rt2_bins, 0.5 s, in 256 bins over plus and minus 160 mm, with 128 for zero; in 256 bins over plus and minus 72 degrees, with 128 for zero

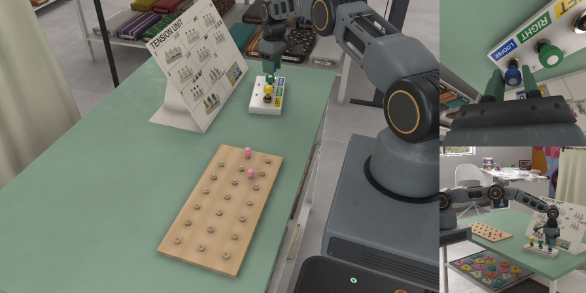R 484 -467 80, 0 0 -100, 22 97 0, 35. Base. Camera 153 664 701, 33 -70 -63, -92 -40 -4

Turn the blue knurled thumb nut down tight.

0 128 128 128 128 128 234 160 128 128 128
